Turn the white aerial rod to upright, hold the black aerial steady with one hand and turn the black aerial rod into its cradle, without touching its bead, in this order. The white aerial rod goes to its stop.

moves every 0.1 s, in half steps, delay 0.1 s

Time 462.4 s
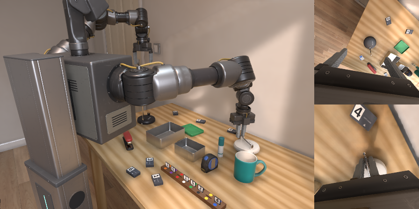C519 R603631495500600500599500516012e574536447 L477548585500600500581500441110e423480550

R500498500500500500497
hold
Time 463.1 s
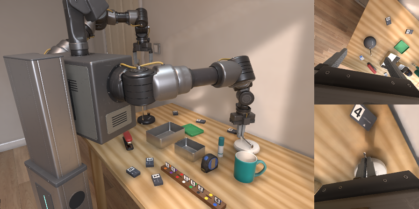C519 R603631495500600500599500515005e574536447 L477548585500600500581500441110e423480550

R500474500518498506509
R501460496527498508500
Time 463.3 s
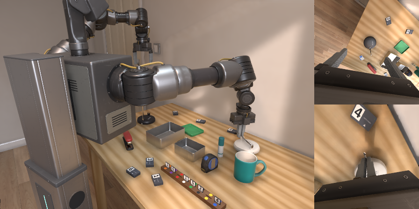C519 R603630495499600502599501516005e574535445 L477548585500600500581500441110e423480550

R500450492534498512500
R501446485536496514500
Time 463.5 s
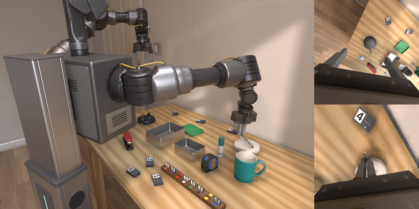C519 R603626495496599511599502516006e577534438 L477548585500600500581500441110e423480550

R503446481537496516500
R504450476537494516500
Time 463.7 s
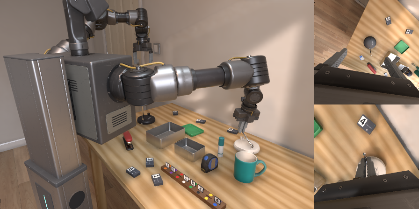C519 R603621494492597523598504518006e579533428 L477548585500600500581500441110e423480550

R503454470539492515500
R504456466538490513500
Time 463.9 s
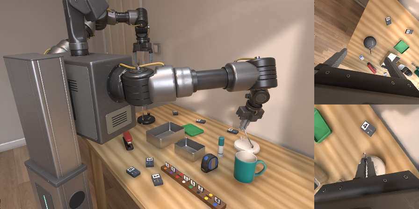C519 R604616492486593535598507520006e580533418 L477548585500600500581500441110e423480550

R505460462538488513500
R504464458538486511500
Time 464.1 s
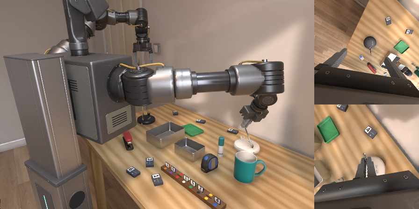C519 R604612489481586547597509524006e580534408 L477548585500600500581500441110e423480550

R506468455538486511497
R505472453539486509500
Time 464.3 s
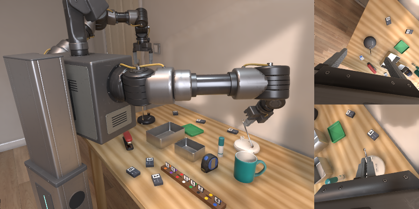C519 R605608485475579556595509530004e580535400 L477548585500600500581500441110e423480550

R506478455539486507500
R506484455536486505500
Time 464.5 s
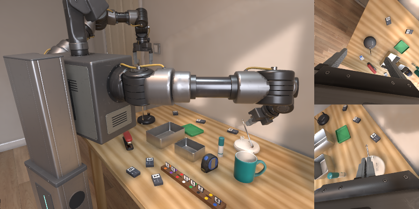C519 R605605481470570564593508535000e579537394 L477548585500600500581500441110e423480550

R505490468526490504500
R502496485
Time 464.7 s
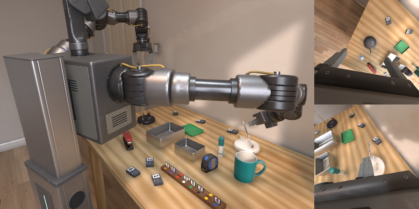C519 R606604476465561571591505541000e578539389 L477548584500600500581500441110e423480550

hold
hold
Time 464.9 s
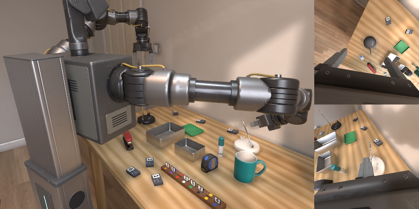C519 R606603474463557574590503543000e577540387 L477548584500600500581500441110e423480550

R498502507494498499520
R497506513485498498500
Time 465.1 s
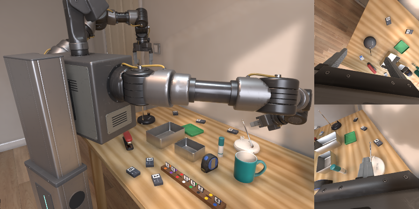C519 R606603474463557574590503543000e577540387 L477548585500600500581500441110e423480550

R496510524474496494500
R493516531463494493500
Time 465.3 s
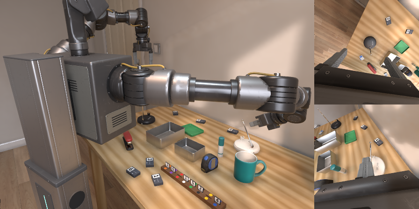C519 R606604475463560571590505543006e578539390 L477548584500600500581500441110e423480550

R490518535457494492500
R490520535453494491500
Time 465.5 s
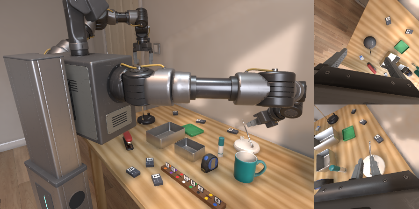C519 R605605478463569563589507544020e579537396 L477548584500600500581500441110e423480550

R492522533452496489500
R494524532450496490500
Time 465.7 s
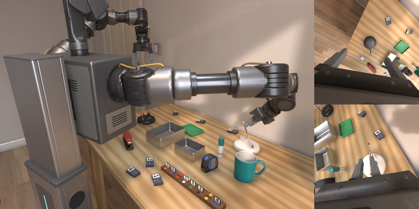C519 R604607482464578551589512544020e580533406 L477548585500600500581500441110e423480550

R495526528453498491500
R494524526457500492500
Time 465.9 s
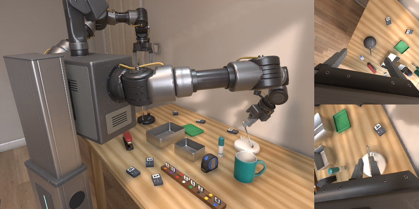C519 R604610485467587537589516543020e580530418 L477548585500600500581500441110e423480550

R494522518465500492500
R497516511476500494500
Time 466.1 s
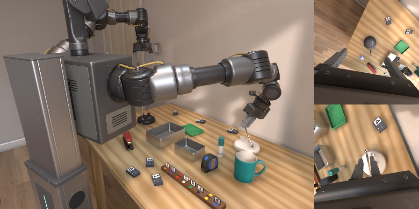C519 R603612487469592523589520541020e578529431 L477548585500600500581500441110e423480550

R499508504
R500504500496500499500
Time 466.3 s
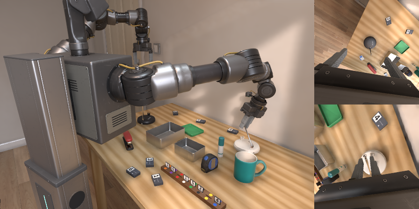C519 R603614489471595515590522539020e576529438 L477548585500600500581500441110e423480550

hold
R500500500
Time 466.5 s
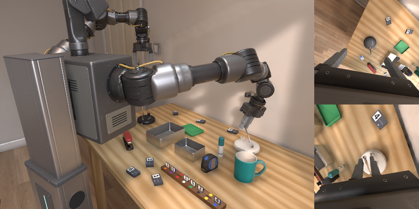C519 R603614489471595513590522538020e576529440 L477548585500600500581500441110e423480550

hold
R498498500500500500497
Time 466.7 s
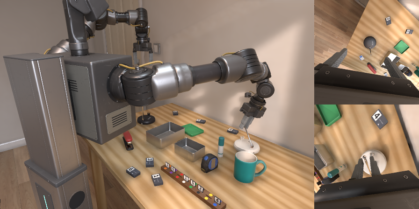C519 R603614489471595513590522538020e576529440 L477548585500600500581500441110e423480550

R500498500500500500496
hold
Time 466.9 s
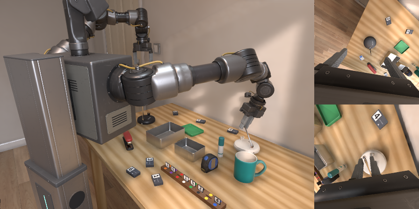C519 R603614489471595513590522538020e576529440 L477548585500600500581500441110e423480550

R500500500500500500497
hold
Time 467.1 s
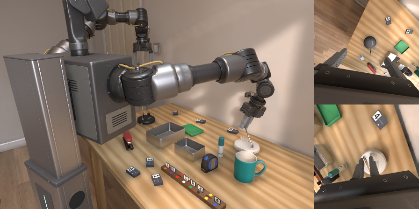C519 R603614489471595513590522538016e576529441 L477548585500600500581500441110e423480550

R500500500500500500497
hold
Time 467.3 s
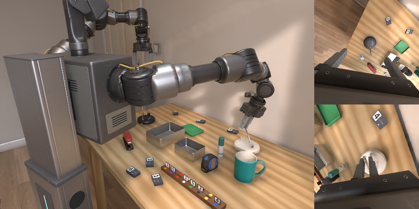C519 R603614489471595513590522538013e576529441 L477548585500600500581500441110e423480550

R500500500500500500497
hold
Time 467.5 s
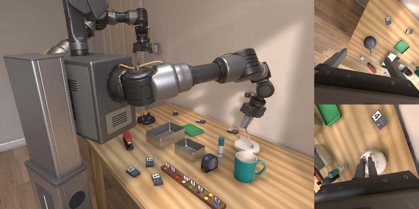C519 R603614489471595513590522538010e576529441 L477548585500600500581500441110e423480550

hold
R500498498504500499500
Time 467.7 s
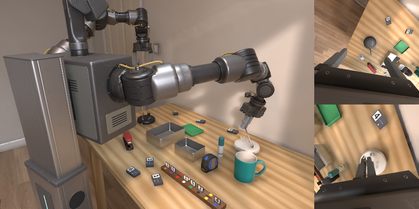C519 R603614489471595513590522538006e576529441 L477548585500600500581500441110e423480550

R499494496509500502500
R502488489517500504500
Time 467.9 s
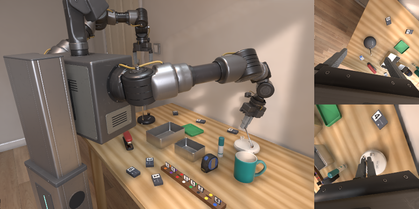C519 R603614489471595514590521538006e576529440 L477548585500600500581500441110e423480550

R502482485528500505500
R505476480534500506500
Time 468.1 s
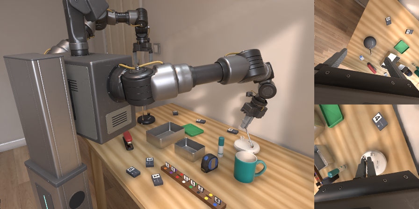C519 R603613488470593520589521540006e577529436 L477548585500600500581500441110e423480550

R506476476539500507500
R506478474539500507500
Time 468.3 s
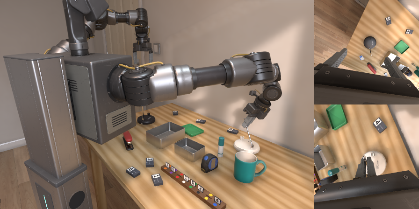C519 R604611486468589531589517542006e579530425 L477548585500600500581500441110e423480550

R505478472539500509500
R505482472539500509500
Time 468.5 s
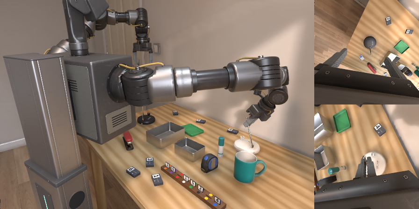C519 R604608483465583543589514544006e580531415 L477548585500600500581500441110e423480550

R505484470541500508500
R505486470539500507500
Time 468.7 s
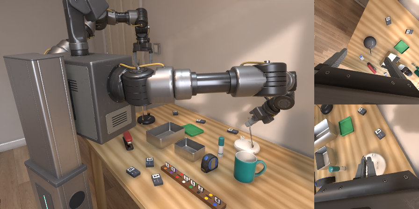C519 R605607481463575554588511546006e580534406 L477548585500600500581500441110e423480550

R506488468539500507500
R505490472534500506500
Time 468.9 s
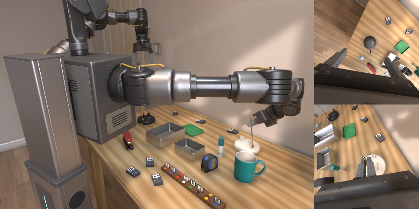C519 R605605478461567564588507547006e580537398 L477548585500600500581500441110e423480550

R504494476526500506500
R504496483519500503500
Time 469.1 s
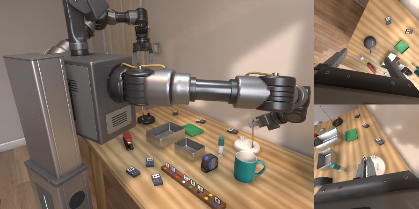C519 R606604475460558571588503547006e578540392 L477548585500600500581500441110e423480550

R503498487517500502500
R503498487513500501500
